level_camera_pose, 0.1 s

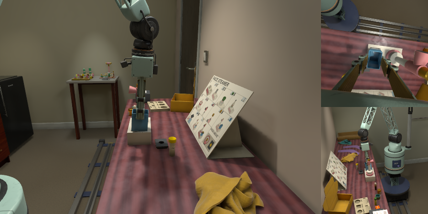R -87 275 840, -8 99 9, -6 -10 99, 50. Base. Camera 423, 0 29 96, 100 0 0
R478569460492599509494490599050 B500500500

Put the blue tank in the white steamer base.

R478570460494600508494492600044
